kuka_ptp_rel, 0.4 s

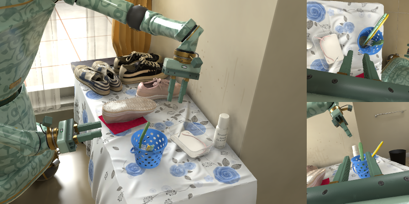R joints 3 -2 -14 104 143 -35 46, 523 -52 132, 83 51 23, 52 -86 1, 37. L joints 94 24 -55 71 112 -108 15, 710 115 215, 2 -38 -92, -85 -49 18, 24. Torso joints 37. Camera 1032 -902 903, -30 78 -55, 91 40 7

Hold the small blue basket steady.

END
